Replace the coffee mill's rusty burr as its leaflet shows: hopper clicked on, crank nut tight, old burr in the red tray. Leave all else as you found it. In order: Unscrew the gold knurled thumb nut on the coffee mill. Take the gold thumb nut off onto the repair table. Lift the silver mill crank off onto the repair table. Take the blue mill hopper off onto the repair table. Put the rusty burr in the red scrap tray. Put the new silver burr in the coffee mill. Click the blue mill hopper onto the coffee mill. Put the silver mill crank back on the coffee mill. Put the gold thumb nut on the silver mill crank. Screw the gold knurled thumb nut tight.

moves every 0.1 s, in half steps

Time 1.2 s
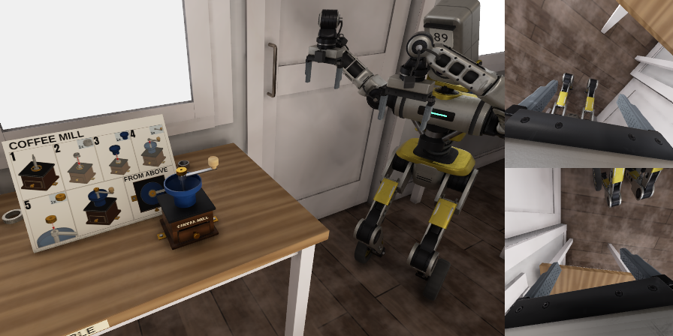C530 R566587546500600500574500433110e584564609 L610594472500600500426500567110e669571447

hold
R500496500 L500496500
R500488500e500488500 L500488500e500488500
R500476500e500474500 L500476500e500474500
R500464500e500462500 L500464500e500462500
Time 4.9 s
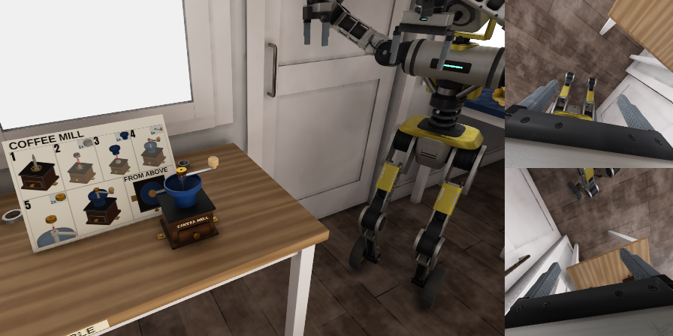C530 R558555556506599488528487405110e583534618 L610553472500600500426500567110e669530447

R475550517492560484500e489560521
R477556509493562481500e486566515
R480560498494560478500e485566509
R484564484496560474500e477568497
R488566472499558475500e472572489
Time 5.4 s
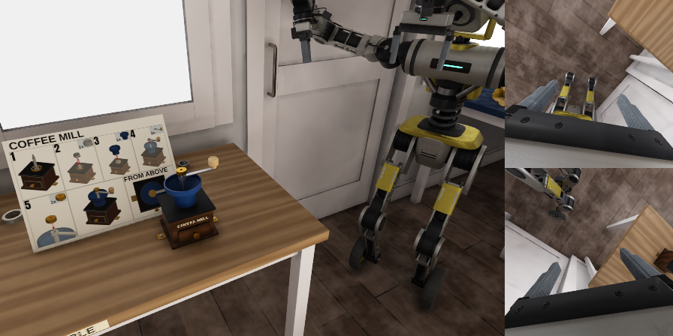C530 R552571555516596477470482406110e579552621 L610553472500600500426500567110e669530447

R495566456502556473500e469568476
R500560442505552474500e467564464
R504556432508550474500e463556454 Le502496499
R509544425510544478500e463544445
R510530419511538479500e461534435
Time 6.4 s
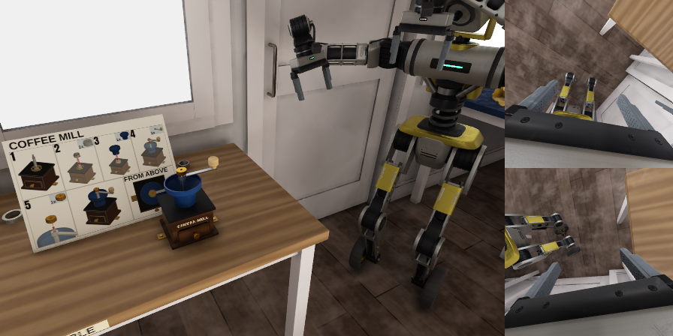C530 R556586517529594481414517453110e561569591 L610553472500600500426500567110e670530447

R512488435520528502500e482468431
R511486440519526508500e488464437 Le500500500
R510482447519526512500e494460443
R510480454517526513500e498456450
R507480461515524514500e501454451
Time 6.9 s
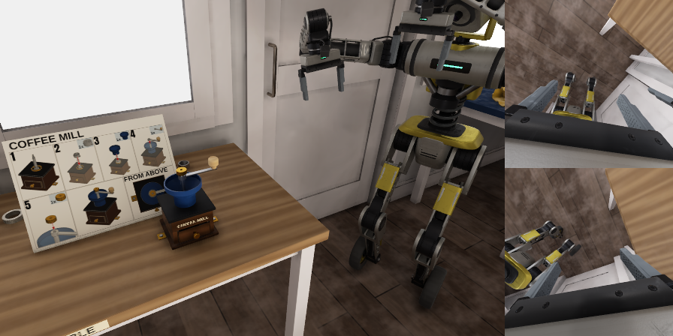C530 R559582502517598492404515478110e558558574 L610553472500600500426500567110e670530447

R503478466512522516500e504456460
R502480473510522517500e506460466
R499482479509520515500e507464473
R497484483507516512500e507468477
R499486487506512510500e507476484
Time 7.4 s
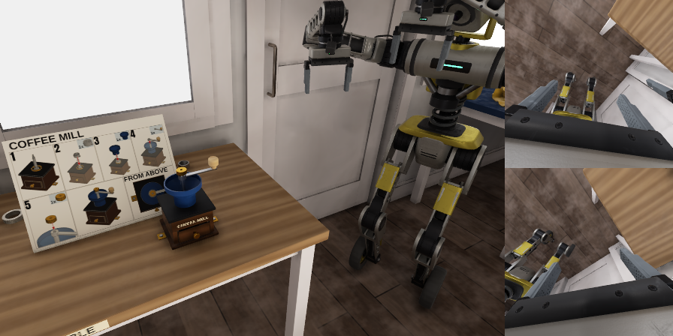C530 R559577496503600499400503497110e560548565 L610553472500600500426500567110e670530447

R499490491502510508500e505480490
R500494496501506506500e503490493
hold
hold
R500500500
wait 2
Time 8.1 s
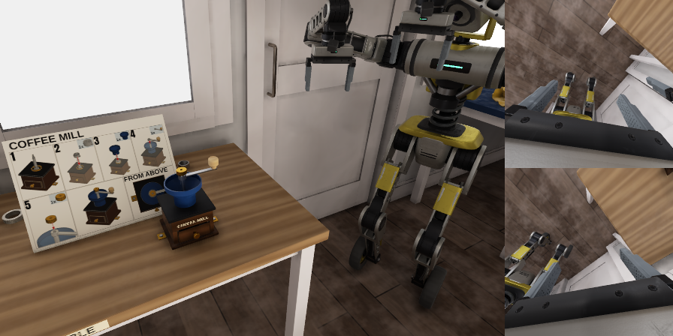C530 R559576495500600500400500500110e560546563 L610553472500600500426500567110e670530447

B505500498
B515500495
B528500490
B540499486
B550499482
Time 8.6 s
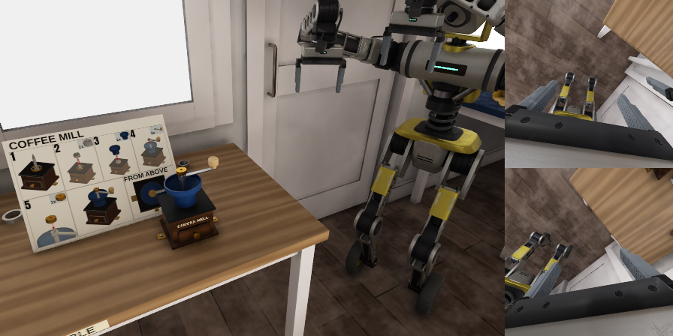C530 R548576490500600500400500504110e554546559 L599553465500600500428500570110e660530440

B558499479
B563499477
B565499477
R498500501 L498500501 B565499477
B562498478
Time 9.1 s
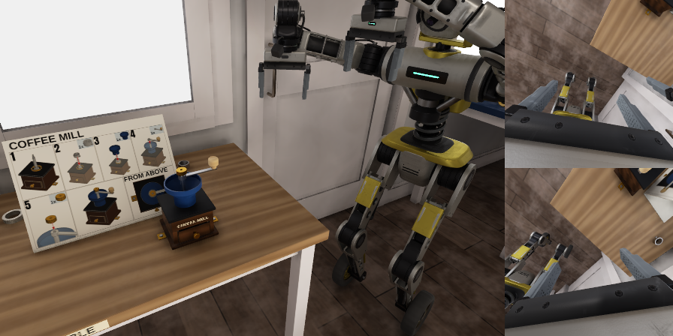C530 R520576477500600500401500512110e533546546 L568553448500600500434500575110e628530418

B556498479
R501500502 B548499482
B539500486
B527500490
B514500495
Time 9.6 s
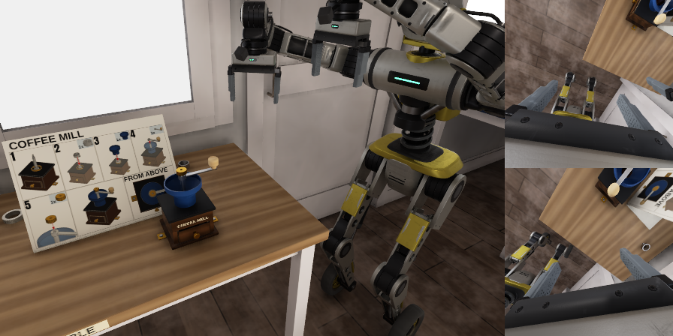C530 R502576470500600500402500517110e516546537 L548553438500600500438500579110e604530405

hold
B500500500
R502498499 B501500499
B503500499
B505500499
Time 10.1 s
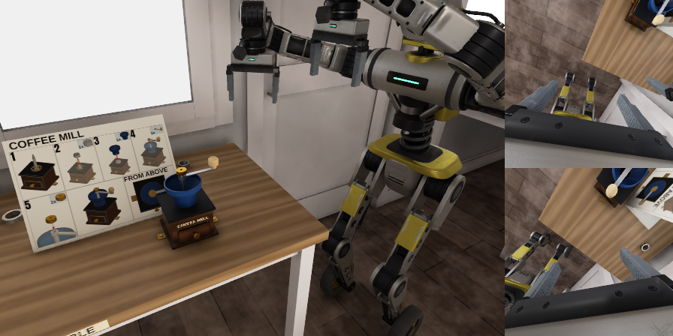C530 R502576470500600500402500518110e515546537 L548553439500600500439500579110e603530404

B506500498
B506500498
B506500498
B507500498
B508500497
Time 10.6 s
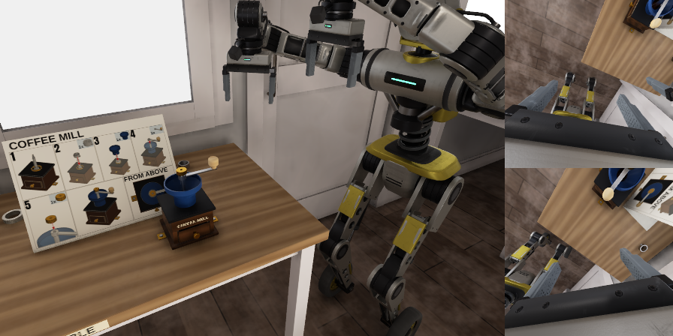C530 R499576469500600500402500518110e513546536 L545553437500600500439500579110e599530402

B509500497
B509500496
B509500496
B510500496
B511500497
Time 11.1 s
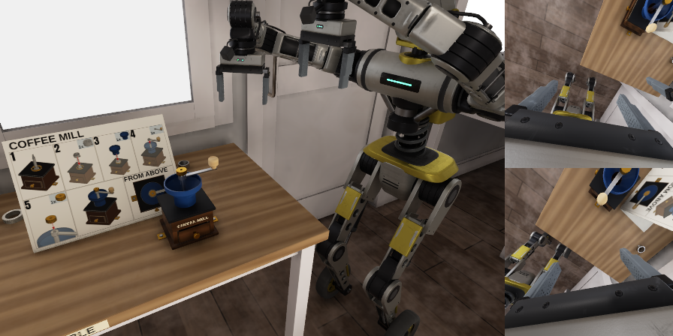C530 R494576468500600500402500520110e510546534 L540553435500600500440500580110e594530400

B511500497
B510500496
B510500496
B511500496
B511500496
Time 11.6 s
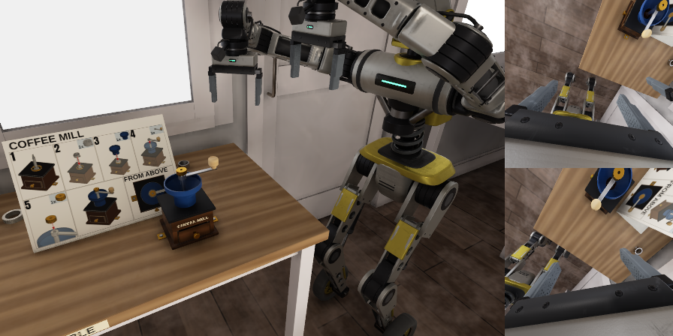C530 R490576466500600500402500521110e506546533 L534553433500600500441500581110e588530397

B511500496
B511500496
B511500496
B510500496
B509500497
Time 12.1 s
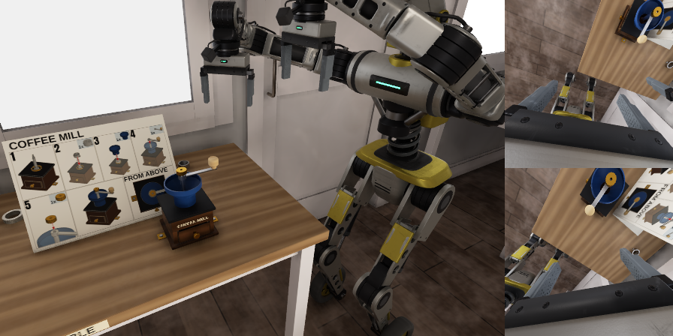C530 R485576465500600500403500523110e502546531 L529553431500600500443500582110e582530394

B509500497
B508500497
B507500497
B507500498
B506500498
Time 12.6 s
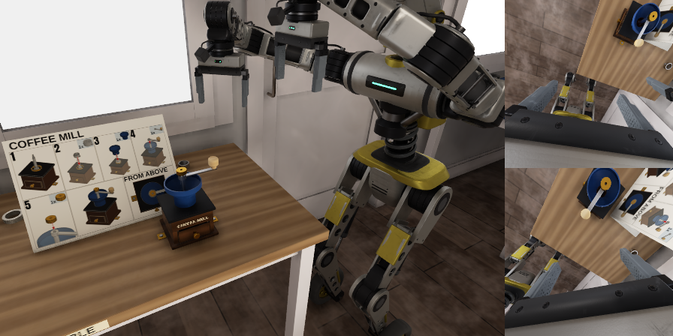C530 R481576464500600500403500523110e499546530 L525553429500600500443500582110e578530392

B505500498
B505500498
B504500499
B503500499
hold
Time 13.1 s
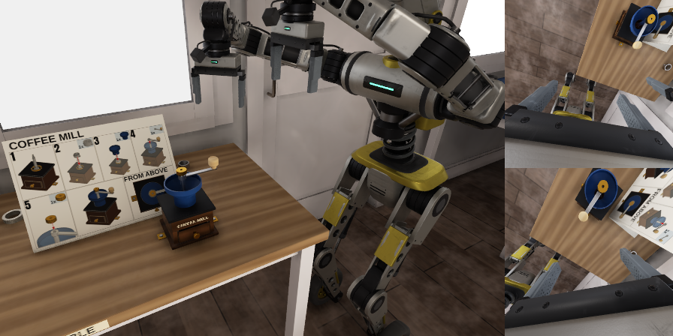C530 R479576463500600500403500524110e497546529 L523553429500600500444500583110e576530391

hold
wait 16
B500500501
B500500506
B500500513
B499500520
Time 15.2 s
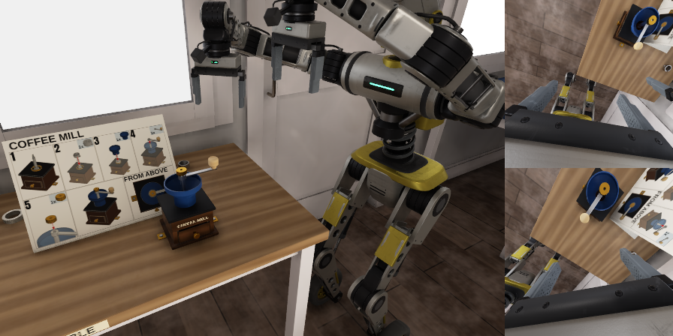C530 R480576461500600500403500522110e496546527 L524553427500600500442500582110e577530390

B499500527
R502500499 L502500499 B499500534
R501500497 B499500540
B499500546
B499500553
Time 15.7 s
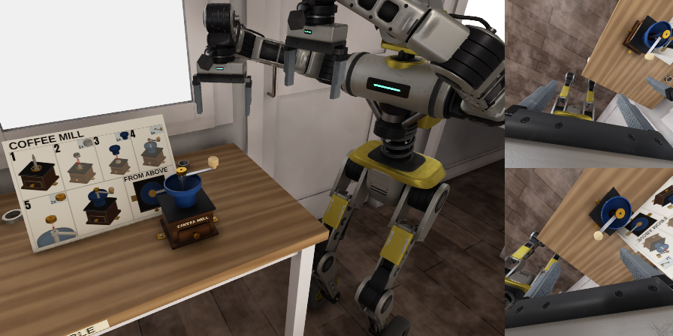C530 R484576444500600500400500509110e492546512 L532553417500600500432500573110e590530386

B499500559
B499500563
B498500568
L502500499 B498500572
R502500499 B498500576
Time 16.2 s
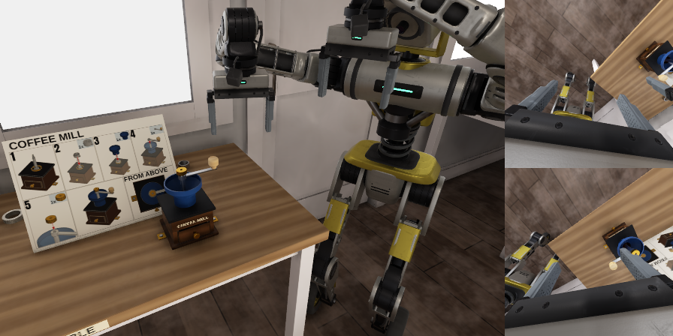C530 R497576415500600500401500485110e488546483 L551553400500600500417500555110e614530385

B498500579
B498500582
B498499583
B498499585
B498500586
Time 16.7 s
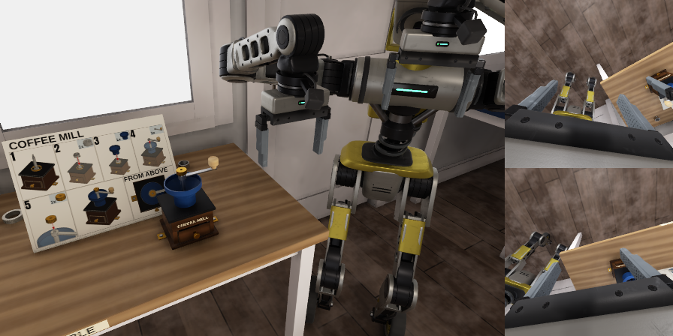C530 R522576385500600500410500456110e493546446 L578553387500600500404500527110e643530391

B499500586
R502498499 B498500585
B498500584
B498500583
B498500581
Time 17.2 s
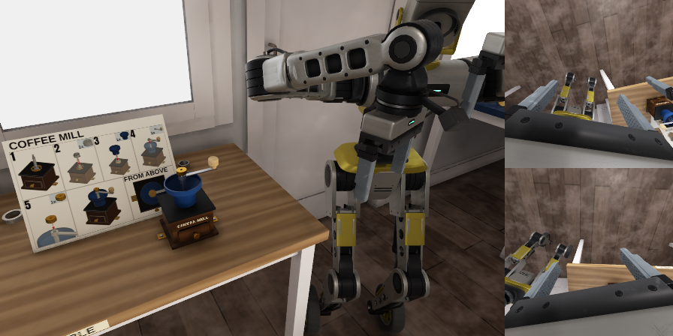C530 R557576362500600500428500430110e511545412 L610553382500600500400500496110e670530406

B498500578
B498500574
B499499570
B499500566
B499500561
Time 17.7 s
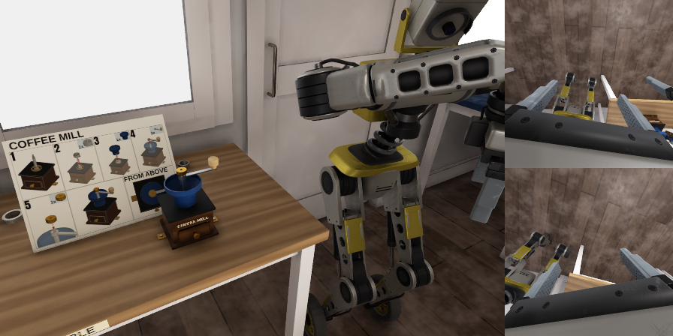C530 R591576353500600500450500413110e533545388 L637553386500600500405500469110e688530425

R498500501 B498500555
B499500550
L497500499 B499500544
L499500498 B499500538
B499500531
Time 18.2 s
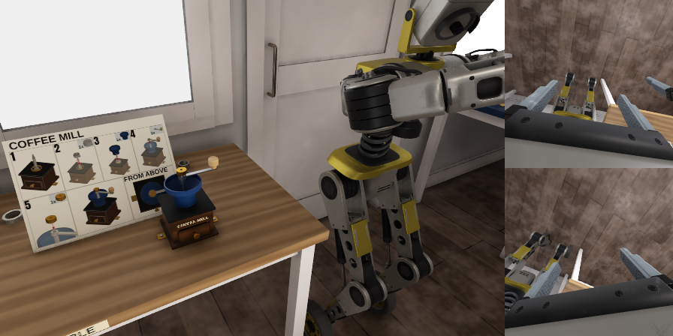C530 R615576352500600500466500406110e551546376 L654553392500600500412500453110e697530440

R498500501 B500500524
B500500516
R497500499 L499500498 B500500509
R497500499 L497500499 B498500501
B490500490
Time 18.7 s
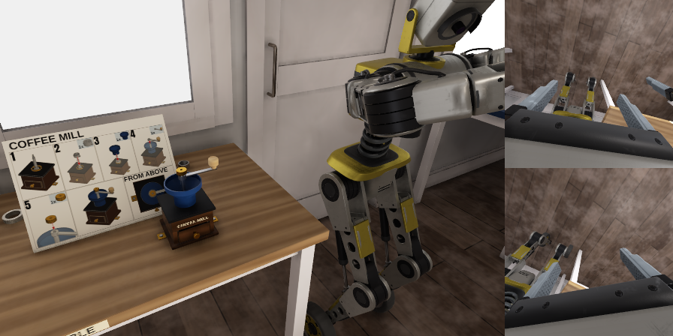C530 R621576353500600500471500404110e556546374 L658553395500600500414500448110e699530445

B478500475
R495498503 B465501460
B454502447
L497498502 B445503438
R499498503 B439504431
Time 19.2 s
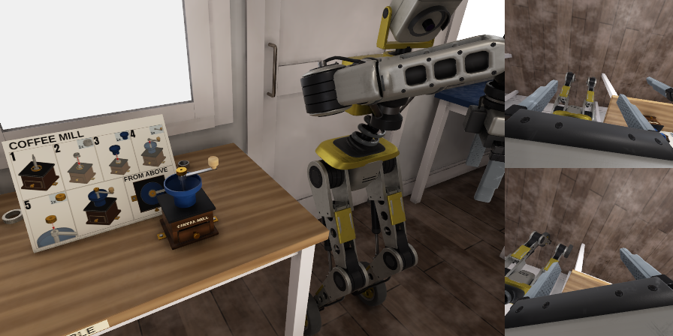C530 R591576370500600500457500410110e531546401 L634553406500600500407500462110e682530449

B436504427
L498500501 B436505426
R500500500 L500500500 B439504429
B444504435
B452503444
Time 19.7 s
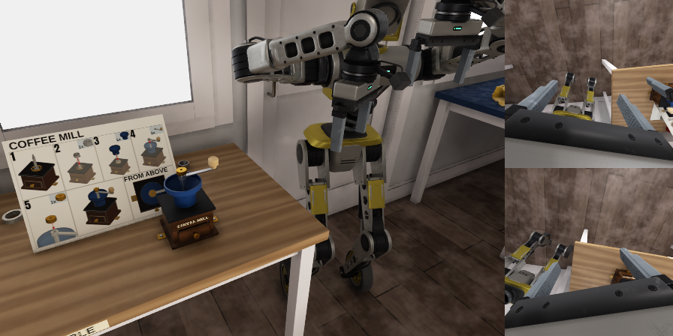C530 R548576410500600499435500424110e498546455 L599553433500600500401500488110e657530462

B462502455
B474501469
R502502496 L502502496 B487500484
R504502495 L504502495
hold
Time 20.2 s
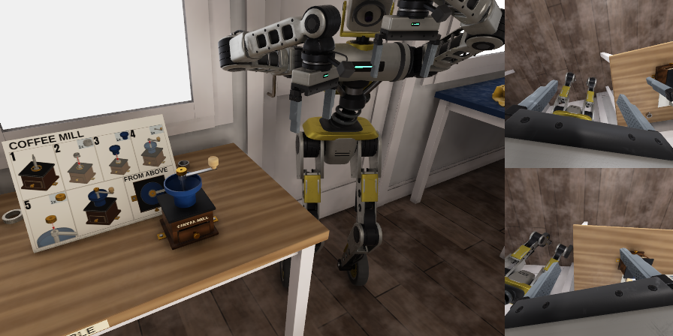C530 R535576428500600499427500431110e490546478 L588552446500600500400500498110e649530468

hold
hold
hold
hold
hold
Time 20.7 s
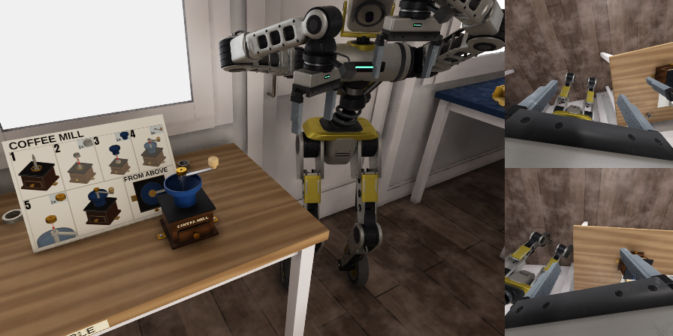C530 R536576427500600500427500431110e490546477 L589553445500600500400500498110e649530468

B505500495
B517500482
B532499466
R497504495 B545498452
L495502496 B554497443
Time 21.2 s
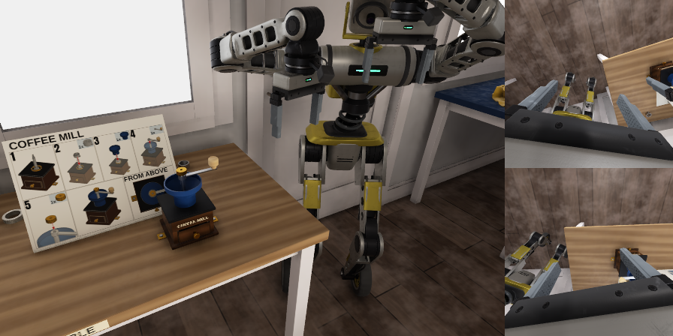C530 R523576419500600500420500440110e484546475 L578553431500600500400500509110e642530452

B556497440
R498500501 B552497444
B542498454
B529499469
R504498502 B513500486
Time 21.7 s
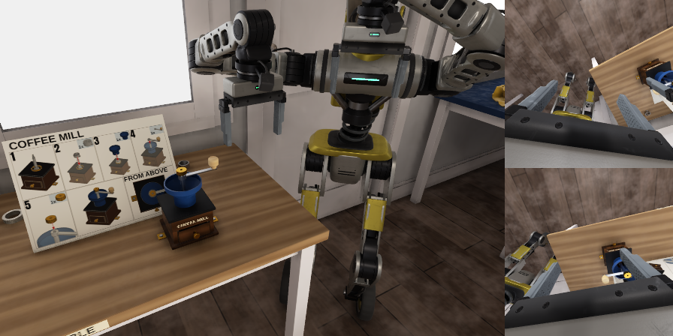C530 R501576410500600500411500454110e471546471 L557553412500600500403500525110e622530420

R504498500 L507498503
hold
hold
hold
hold
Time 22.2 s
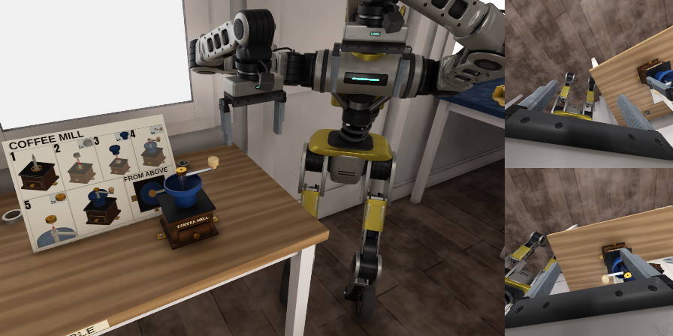C530 R501576410500600500411500454110e471546471 L558553413500600500403500525110e622530419

L500500500
hold
hold
R478510511500514500460e489494521
R458522523500526500460e477498539
R444526531500534500460e470508548
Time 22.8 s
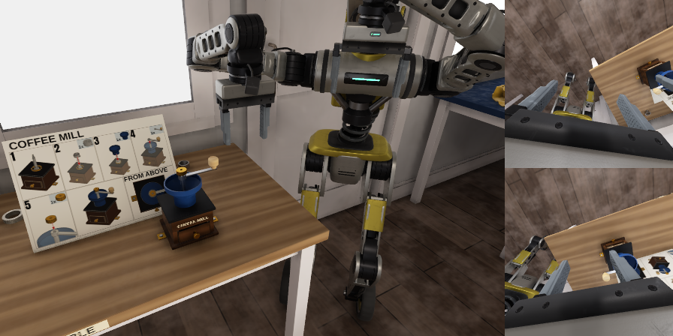C530 R496579413500600500406500465065e469545475 L557553413500600500403500525110e622530419

R442528532500536500472
R442530532500536500500
R444530531500536500500
R442528532500536500500
R442528532500536500500
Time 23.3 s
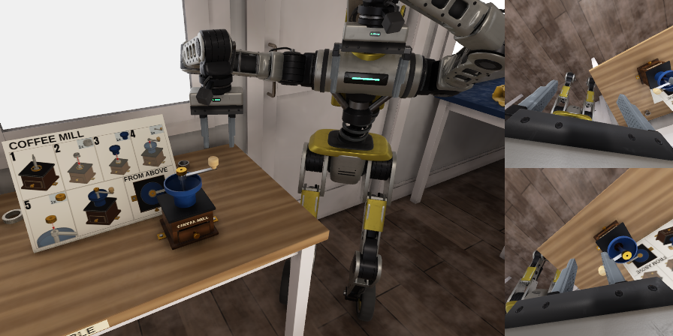C530 R480587422500600500400500498046e462550487 L557553413500600500403500525110e622530419

R442528532500536500500
R442528532502536499500
R442528532502536499500
R443528529500536500500
R445528528500536500500
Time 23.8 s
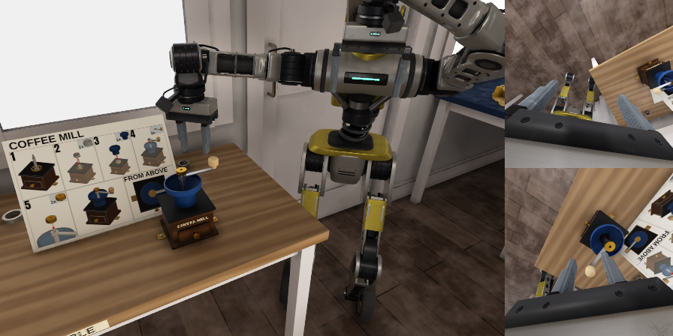C530 R465594430501600500405500531046e459555499 L557553413500600500403500525110e622530419

R447528529500536500500
R454532525501536502500
R463540520501536502500
R475552513500534500500
R486564508500532500500
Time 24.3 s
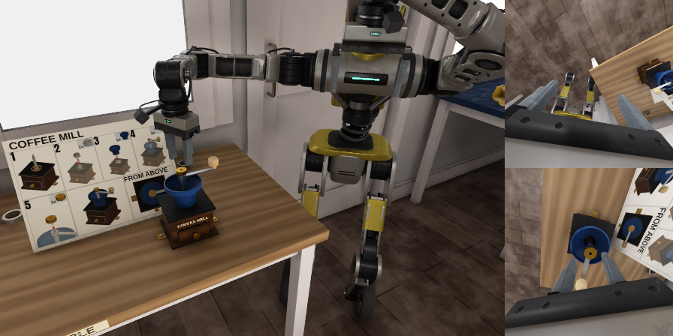C530 R455605435500600500420500561046e458559506 L557553413500600500403500525110e622530419

R495558503500524500500
R498544501500520500500
R500522500498546501500
R501508502500582500500
R500500500500600500500
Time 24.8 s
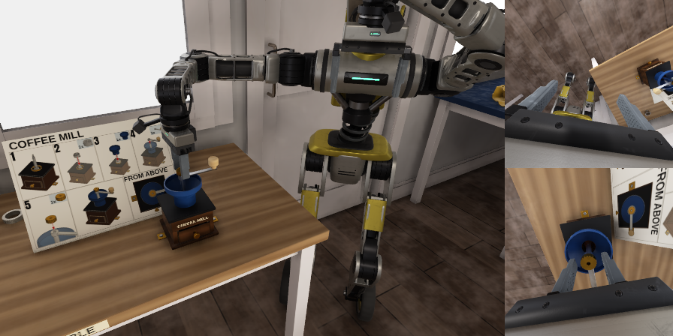C530 R455613436500600500458500591046e457561508 L557553413500600500403500525110e622530419

R500500500500596500500
R500500500500562500500
R500500500
hold
hold
R500500500500500500460
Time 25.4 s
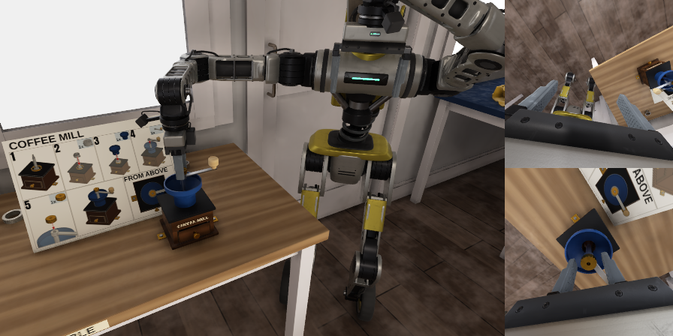C530 R455613436500600500493500600046e457562508 L557553413500600500403500525110e622530419

R500498500500500500460
R499498498500500500460
R500498500
R500498500500476500500
R500498500500434500500
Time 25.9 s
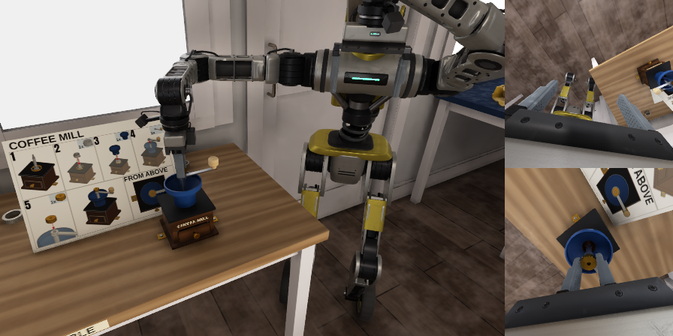C530 R455613435500600500487500599027e457562508 L557553413500600500403500525110e622530419

R500498500500402500500e502494499
R500498500500392500500
R500498500500392500500
R500498500500390500500
R500498500500390500500
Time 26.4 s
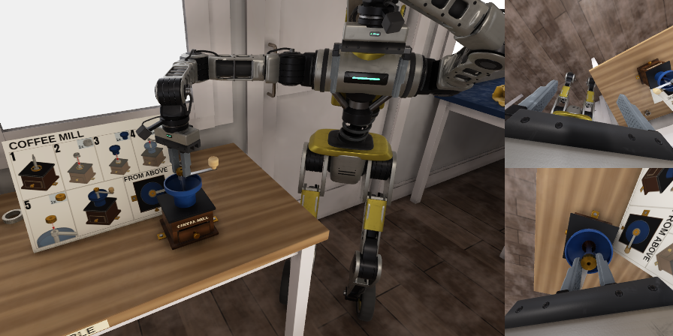C530 R455613435500600500412500547027e457561507 L557553413500600500403500525110e622529419

R500498500500392500500
R500498500500392500500
R500498500500390500500
R500498500500390500500e501494502 Le501500502
R500498500500390500500
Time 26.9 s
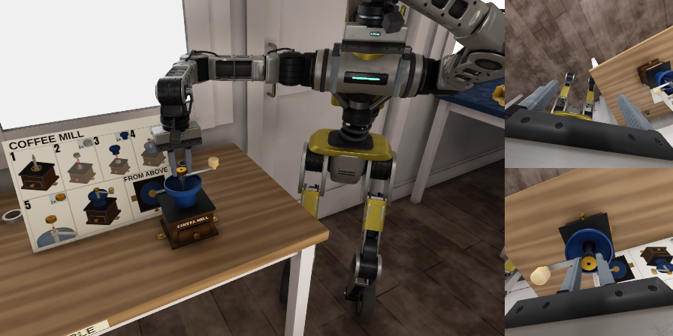C530 R455613435500600501413500451027e457561507 L557553413500600500403500525110e622529419

R500498500500392500500
R500498500500392500500
R500496500499390498500
R500496500499390498500
R500496500500392500500
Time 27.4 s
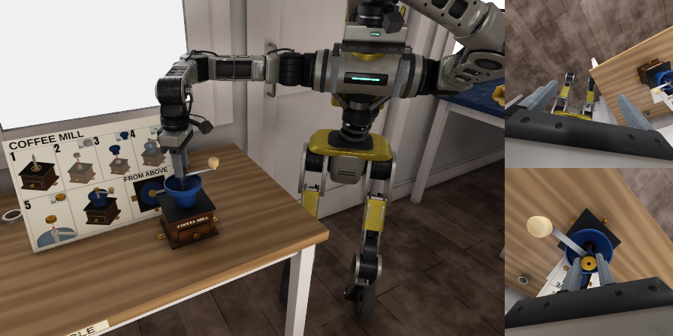C530 R455613435500600500495500400027e457562508 L557553413500600500403500525110e622529419

R500496500500392500500
R500496500500390500500e502494499
R500496500500390500500
R500496500500390500500
R500496500500392500500
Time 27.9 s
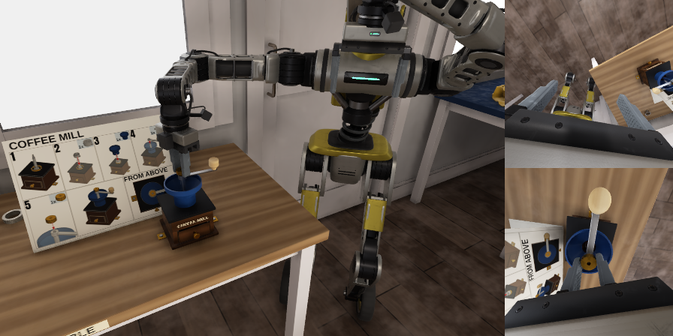C530 R455613436500600500581500442027e457561507 L557553413500600500403500525110e622529419

R500496500500416500500
R500496500500458500500
R500496500500488500500
hold
hold
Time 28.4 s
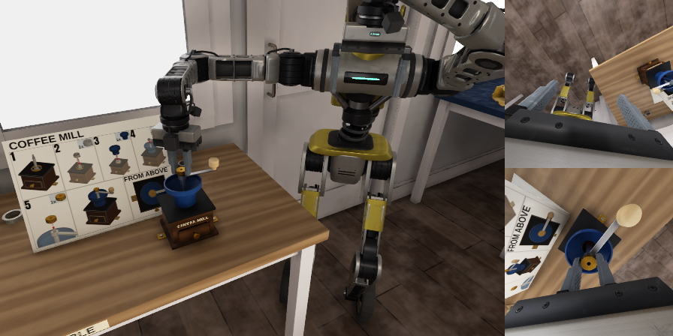C530 R455613436500600500597500477027e457562507 L557553413500600500403500525110e622529419

R500496500500546500510
R500496500500592500508
R500498500500610500500
R500504500500610500500e500494500 Le501500502
R500502500500612500500
